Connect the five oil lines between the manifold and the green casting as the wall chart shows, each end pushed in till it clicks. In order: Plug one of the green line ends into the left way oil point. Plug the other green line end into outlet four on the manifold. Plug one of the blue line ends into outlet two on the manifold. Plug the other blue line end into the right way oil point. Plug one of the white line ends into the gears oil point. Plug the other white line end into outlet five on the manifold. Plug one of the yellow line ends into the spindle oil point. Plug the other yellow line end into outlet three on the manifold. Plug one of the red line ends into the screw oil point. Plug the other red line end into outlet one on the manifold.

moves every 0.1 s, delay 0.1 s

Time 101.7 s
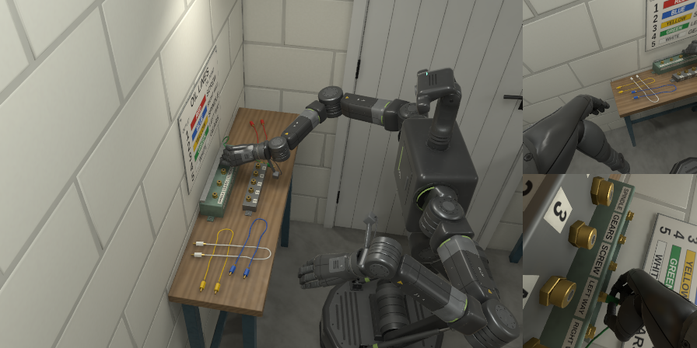C543 R469801596437538568425494434000t515538604i518559608m506545563r490543556l478541551e570768637 L544759434502594534600500495096t515512623i521394624m504394625r487393622l472396602e631751393

R500497500
hold
Rt504520487i505478485m500500499
Rt503516491i504482489r500501499l500501499
Rt503512493i503486492m500501498r500501498
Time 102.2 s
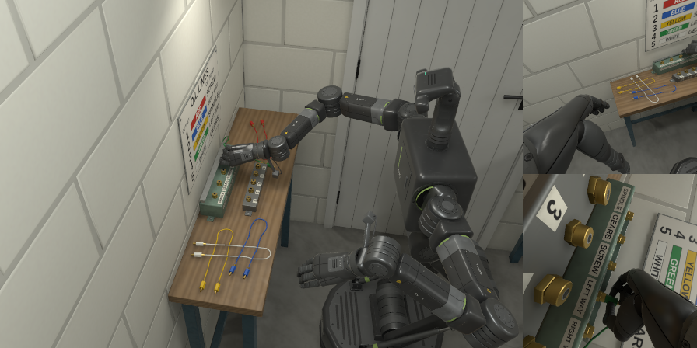C543 R469801596437538568425495434000t516537605i518559608m506546561r490544555l478542550e569768637 L543759434502594534600500495096t515512623i521394624m504394625r487393622l472396602e631751393

Rt502508496i502490495r500500499
Rt501503499i501496499m500500501l500499500
R501498501t500501500i501500500r500499501l500499501
Rt500500499i500501500
Rt500499499i499501499
Rt500498500i499502499
Rt500495501i499505499m500499502r500500502l501500501
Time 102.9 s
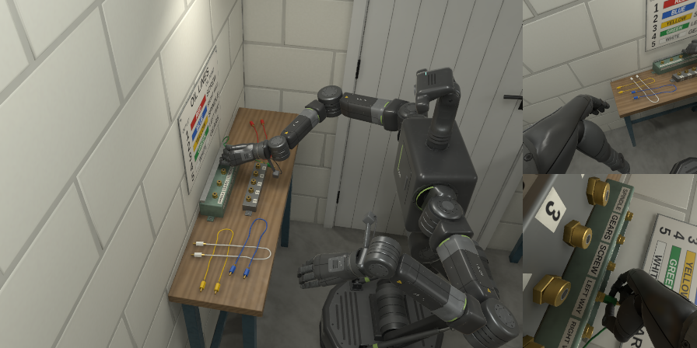C543 R469800596437538568425495434003t517535605i518561608m506545563r490543556l478541551e569768637 L543759434502594534600500495096t515512623i521394624m504394625r487393622l472396602e631751393

Rt500493502i499506499m500499505r500497503
Rt501495501i500503500m500500506r500498506l500499504
Rm500500506r500499504l501497505
R502499500t501500500m500500505r500500503l501498506
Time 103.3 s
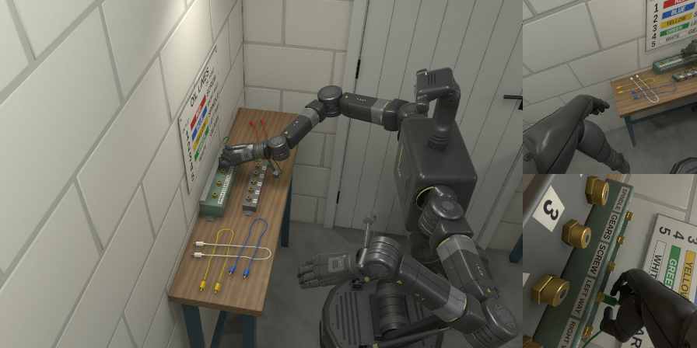C543 R469800596437538568425495434012t517528606i517566608m506544568r490540560l478541554e569768637 L543759434502594534600500495096t515512623i521394624m504394625r487393622l472396602e631751393

R509493492m500499505r500500502e498496499
R517484484500499500500r500500502l500500503e498492500
R526469481500496499500r500500502e502483507
R531461486499492496500r500500502
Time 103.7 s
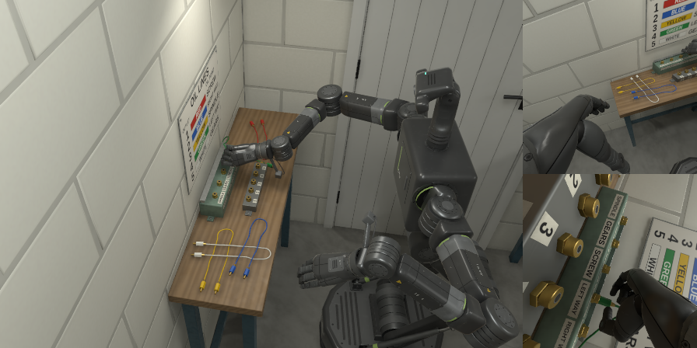C543 R474796591436538567426495433012t517528606i518566608m506543574r490541563l479539559e569764638 L543759434502594534600500495096t515512623i521394624m504394625r487393622l472396602e631751393

R537475501498483491500r500500502
R540497516497474487500
R539509524497471486500
R536513523497471487500e552477535
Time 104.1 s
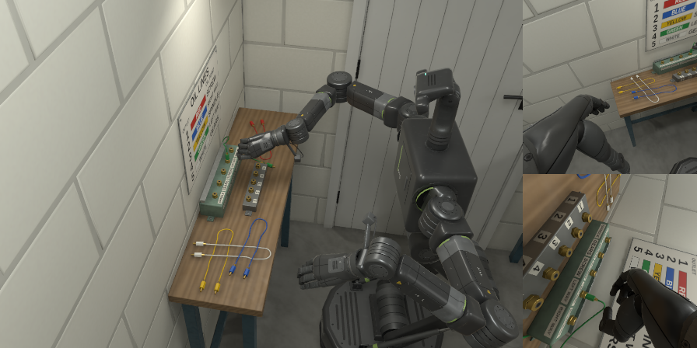C543 R491790593425551543452503412011t517528606i518566608m506543574r490541566l479539559e586756654 L544758434502594534600500495096t515512623i521394624m504394625r487393622l472396602e631751393

R529511519496475489500e542476524
R521507514496482492500e527479513
R516507512497486493500e519486508
R514506512498487493500e515493506
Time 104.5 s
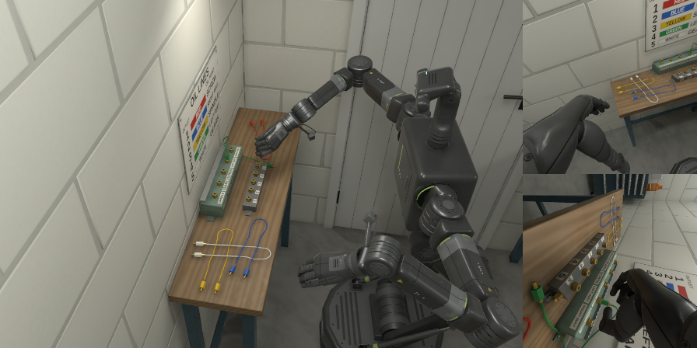C543 R500794598423561520478504403011t517528606i518566608m506543574r490541566l479539559e600748662 L544759434502594534600500495096t515512623i521394624m504394625r487393622l472396602e631751393

R513506512498487494500e515501506
R516513513498485493500e513512505
R519520514498483492500e513520505
R520525513498482492500e511520504
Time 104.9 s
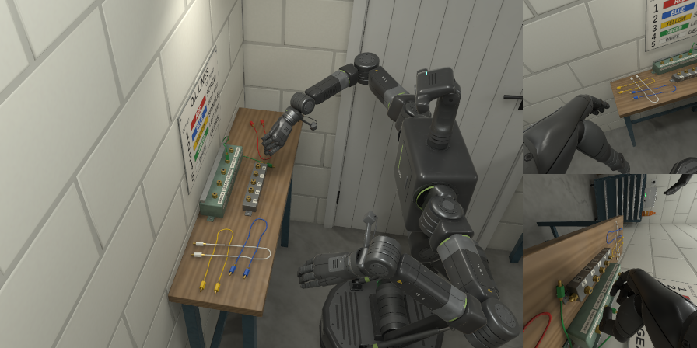C543 R507799602427568503498503400011t517528606i518566608m506543574r490541566l479539559e606752664 L544758434502594534600500495096t515512623i521394624m504394625r487393622l472396602e631751393

R513527509498487495500e504515501
R506525505499494498500e498508499
R502518501500498499500e498505499
R500507500
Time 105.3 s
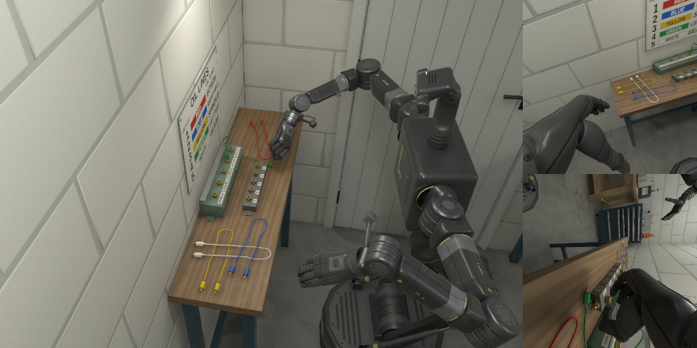C543 R512810605432573491514500401011t517528606i518566608m506543574r490541566l479539559e607756664 L544759434502594534600500495096t515512623i521394624m504394625r487393622l472396602e631751393

R500501500
hold
hold
hold
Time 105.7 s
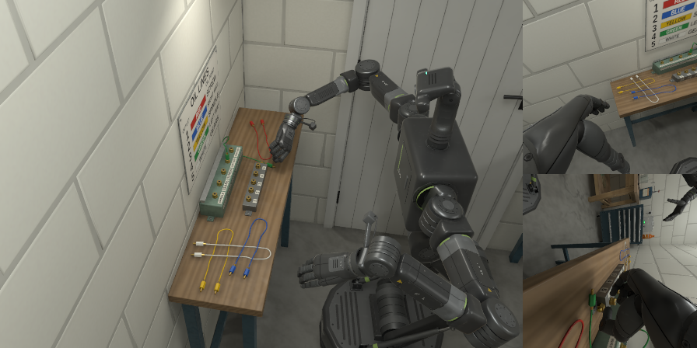C543 R512811605432573491514501401011t517528606i518566608m506543574r490541566l479539559e607756664 L544758434502594534600500495096t515512623i521394624m504394625r487393622l472396602e631751393

hold
hold
R499500500
R499500499
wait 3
R493509499
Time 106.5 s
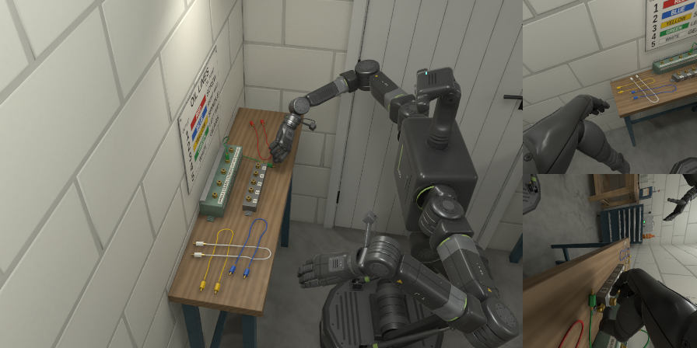C543 R512811605432573491514501401011t517528606i518566608m506543574r490541566l479539559e607756664 L544758434502594534600500495096t515512623i521394624m504394625r487393622l472396602e631751393

R488519498499499499500
R489522498
R493519499
R497516500
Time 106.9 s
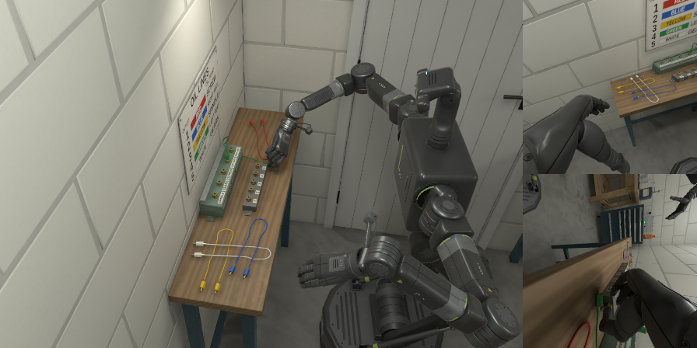C543 R508818604433574490515499401011t517528606i518566608m506543574r490541566l479539559e602760662 L543759434502594534600500495096t515512623i521394624m504394625r487393622l472396602e631751393

R500513500
R501508500
hold
hold
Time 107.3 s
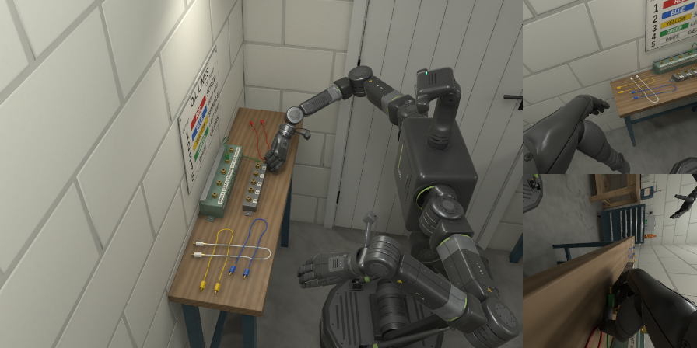C543 R508822604433573490515500401011t517528606i518566608m506543574r490541566l479539559e601762662 L544758434502594534600500495096t515512623i521394624m504394625r487393622l472396602e631751393

hold
Rt500505500i500495500
hold
Rt500499500
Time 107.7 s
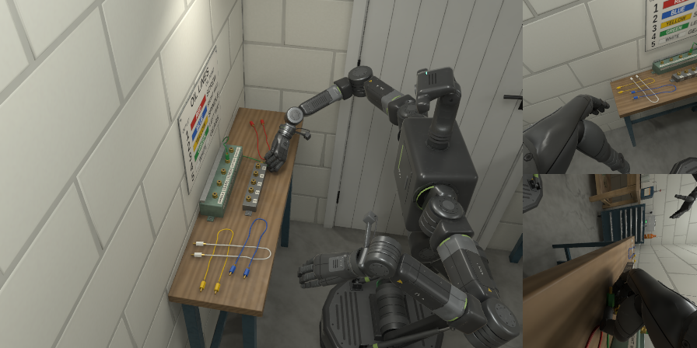C543 R508822603433573490515499401007t517531606i518563608m506543574r490541566l479539559e601762662 L544758434502594534600500495096t515512623i521394624m504394625r487393622l472396602e631751393

Rt501500499
Rt501505497i501495497m500500497r500500498l500501498
Rt501511496i502490495r500500497l501500497
R501497502501504500500t501511496i502490495m500500497l501501497
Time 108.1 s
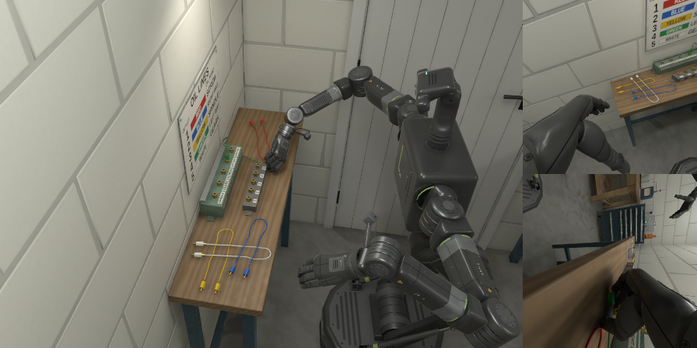C543 R508823603433573490515500401003t518534604i518559606m506543572r490541564l479539558e601762661 L544758434502594534600500495096t515512623i521394624m504394625r487393622l472396602e632751393

R504488503501511500500i501492497m500500497r500500497l501501497
R506485502501515500500t501508497i501494498m500500497r500500497e510478506
R506490501500515500500t500504499i500497500m500500497l500500498e506477504
R505496501500514500500m500500497r500500497l500500498e504484502
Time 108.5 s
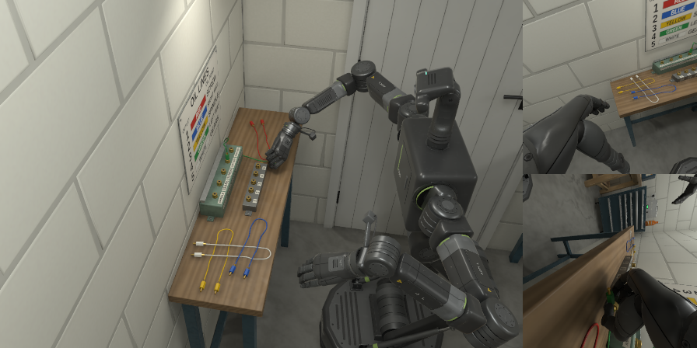C543 R510819605432573503496501400001t517535606i518559606m506543568r490541560l479540555e604755663 L544758434502594534600500495096t515512623i521394624m504394625r487393622l472396602e631751393

R504498502500513500500t501503498i500498499m500500497l500500498
R504498502500512499500t501505498i501496499m500500497r500501497l500501498
R505499502500513499500l500501498
R506500501501515499500m500501498r499501498
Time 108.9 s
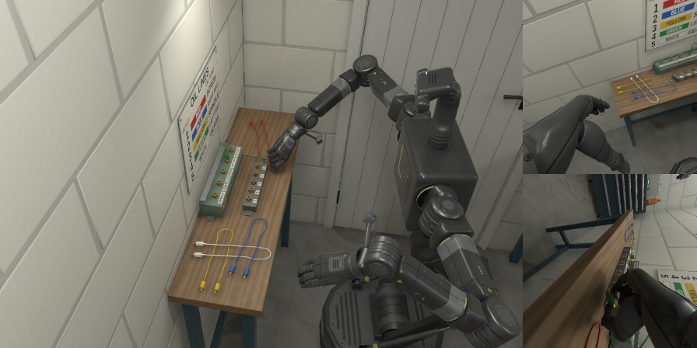C543 R513818606435574518475502403002t517534606i519559607m507544564r491541557l479541552e605751664 L544758434502594534600500495096t515512623i521394624m504394625r487393622l472396602e631751393

R506500502501517500500e508520502
R504499503501518501500e506522501
R505499504501520500500m500501499r500502499e502516500
R507500505501526500500e494511497
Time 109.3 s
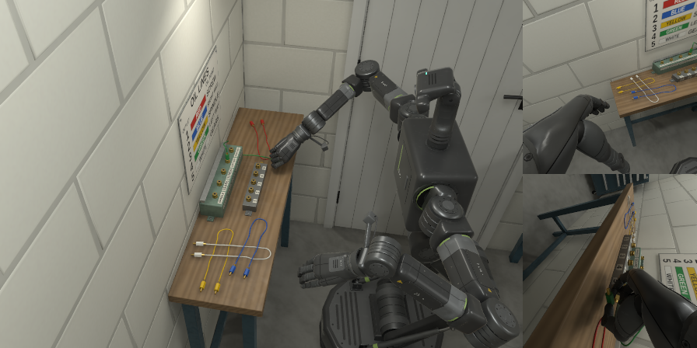C543 R515818607441574533454503411002t517534606i519559607m506545563r490542556l478541551e608758664 L544758434502594534600500495096t515512623i521394624m504394625r487393622l472396602e631751393

R508502505501531500500
R506507503500527500500t501506497i500495499l500501500
R505512502500519500500t501508496i500494498
R503509502501510500500t501506497i500495499
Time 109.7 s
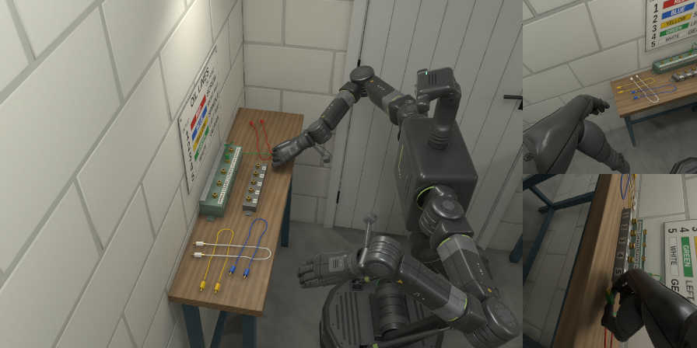C543 R519821609457574553425503434002t517535606i518558608m506545562r490543556l478542551e602763662 L544758434502594534600500495096t515512623i521394624m504394625r487393622l472396602e631751393

Ri500496498
Ri501496498
R500500500
Rt501504498i500497499
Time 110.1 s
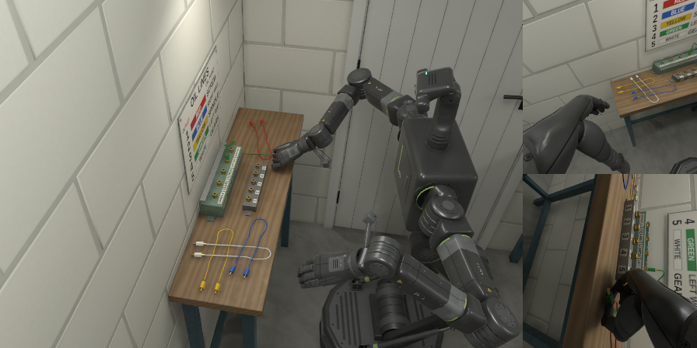C543 R519822610459573554423504437002t517535606i518559607m506545562r490543556l478542551e601764661 L544758434502594534600500495096t515512623i521394624m504394625r487393622l472396602e631751393

Rt500501500i500499500
Rt500499500i500501500
Rt500499500i500501500
Rt500498500i500502500
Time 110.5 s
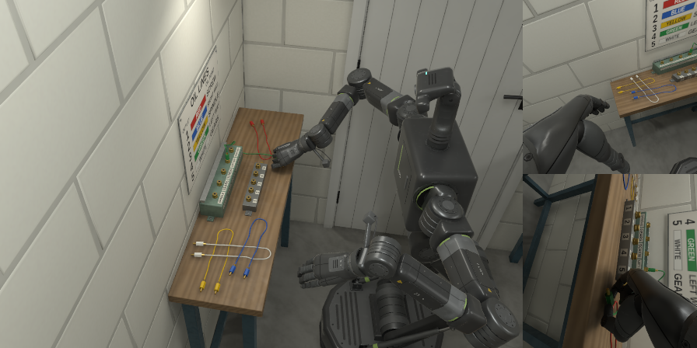C543 R519822610459573554423504436004t517533607i518560608m506545562r490543556l478542551e601764661 L544758434502594534600500495096t515512623i521394624m504394625r487393622l472396602e631751393

Rt500497500i499502500
Rt500495501i499505500m500499502r500499502l500499501
Rt500497500m500498507r500498504l500498503
Rm500498507r500496505l501498506
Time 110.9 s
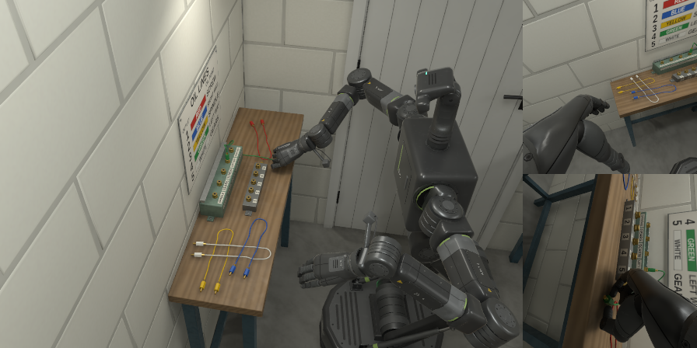C543 R519822610459573554423504436011t517529607i517565608m506543567r490542559l478541553e601764661 L544758434502594534600500495096t515512623i521394624m504394625r487393622l472396602e631751393

Rm500499507r500499506l500499504
R500499501m500500505r500500504l500500502
R500495501m500501504r500501503l500500502
R500491500r500500502
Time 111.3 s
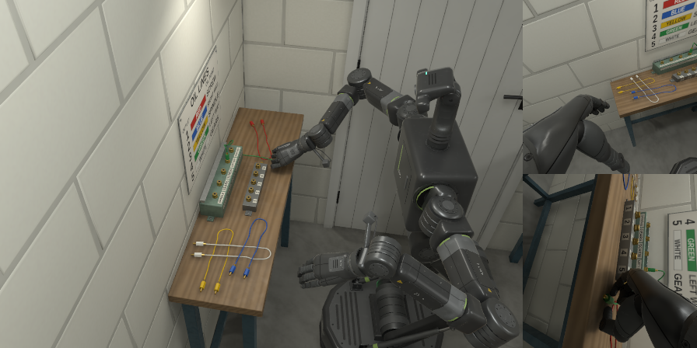C543 R519821610459573554423504436011t517529607i517565608m506543573r490541563l478540557e601764661 L544758434502594534600500495096t515512623i521394624m504394625r487393622l472396602e631751393

R500493500r500500502
Rl501500501
hold
hold
R498490502496500498500r500499501l500499501
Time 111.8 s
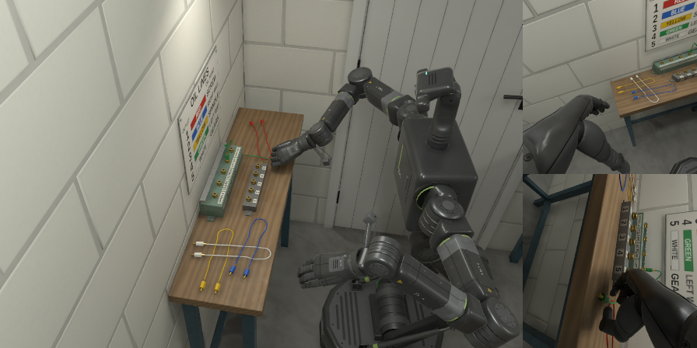C543 R519819610459574554423504436011t517529607i517566608m506544574r490541565l479540559e601763661 L544758434502594534600500495096t515512623i521394624m504394625r487393622l472396602e631751393

R498482503492501494500
R497483504485501487500
R496490505478501481500
R494492506474501479500
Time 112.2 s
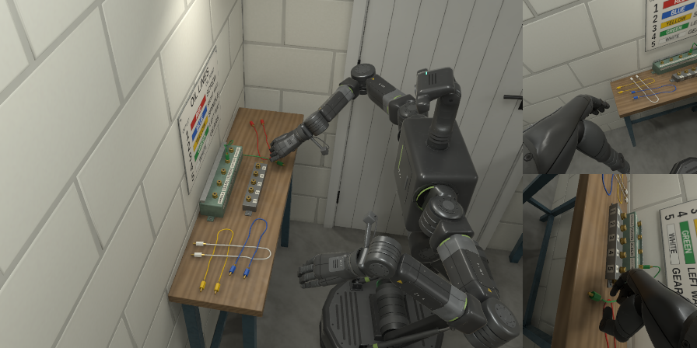C543 R518814610473588538423504437011t517529607i517566608m506544574r490540566l478539559e604758663 L544758434502594534600500495096t515512623i521394624m504394625r487393622l472396602e631751393

R495495506473501478500
R495496505473501478500
R495497505473502478500
R495498505473502478500
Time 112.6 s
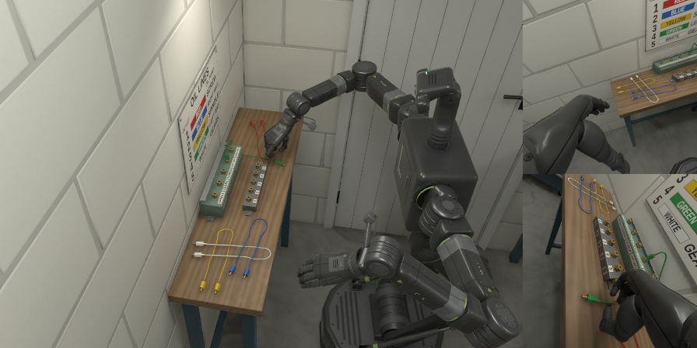C543 R517813612504600502423504437011t517529607i517566608m506544574r490540566l478539559e602757662 L544758434502594534600500495096t515512623i521394624m504394625r487393622l472396602e631751393

R496499504475501480500
R497499503481500485500
R498499502487500490500
R499499501493501495500
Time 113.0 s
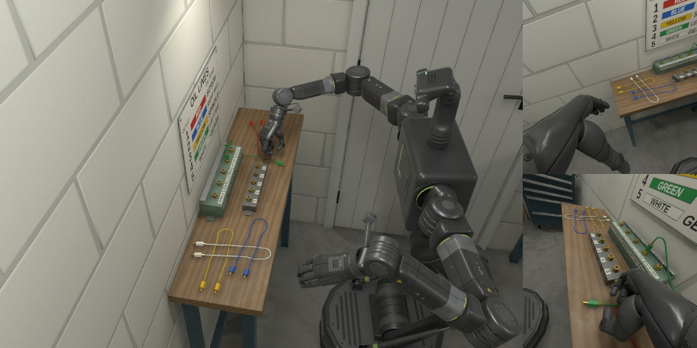C543 R517812612526593474423504436011t517529607i517566608m506544574r490540566l478539559e596761659 L543758434502594534600500495096t515512623i521394624m504394625r487393622l472396602e631751393

hold
hold
hold
hold
R503504497500494500500
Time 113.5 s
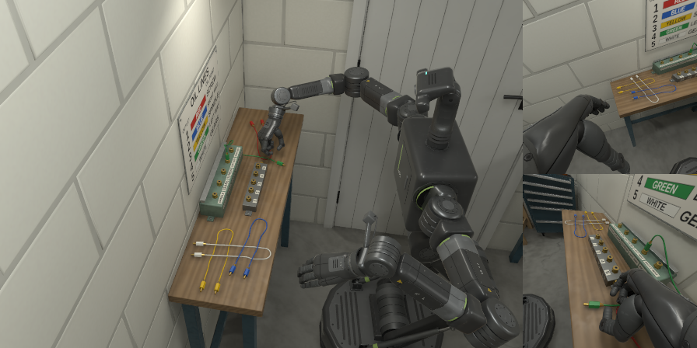C543 R517812612527592472423503437011t517529607i517566608m506544574r490540566l478539559e596761659 L544758434502594534600500495096t515512623i521394624m504394625r487393622l472396602e631751393

R507509493500487500500e490503495
R510514490500481500500e485505492
R510516489500479500500e486506491
R508518492501484500500
